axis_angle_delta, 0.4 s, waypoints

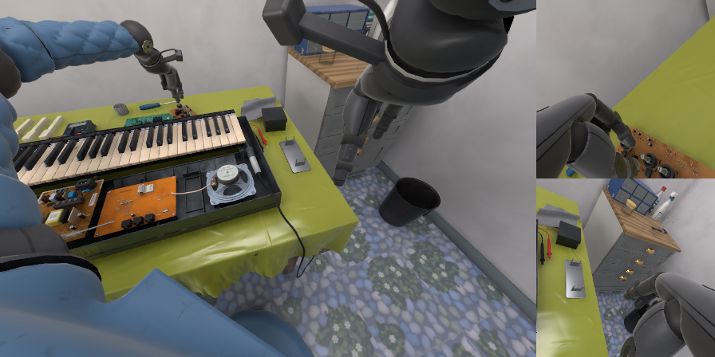R 457 21 223, 0 0 -100, 100 0 0, 96, tips 17 -13 122, 29 106 124, 6 107 125, -18 107 121. L 665 635 84, -1 0 -100, -79 -61 1, 3, tips 16 -32 123, 25 -60 125, 6 -44 75, -13 -40 67. Camera 222 37 394, 58 29 -76, 45 -89 0

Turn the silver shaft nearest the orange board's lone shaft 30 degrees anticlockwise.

right position: 0.0 0.0 0.0; rotation: 0.76 -0.63 0.18 0.1
left position: 0.4 0.3 -3.7; rotation: 0.03 -0.10 0.99 3.4; gripper: 0.4; thumb: 0.0 0.0 0.0; index: 0.0 -0.1 0.0; middle: 0.0 0.0 0.0; ring: 0.0 0.0 -0.1
